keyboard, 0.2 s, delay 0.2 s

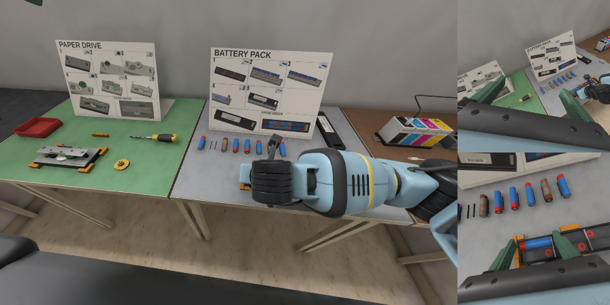R 91 398 268, 8 78 62, 99 -1 -11, 74. L -208 -21 213, 36 50 79, 72 38 -57, 110. Base. Camera 431, 0 75 66, 100 0 0

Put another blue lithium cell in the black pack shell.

R> a1 r12 w4 q2 x3
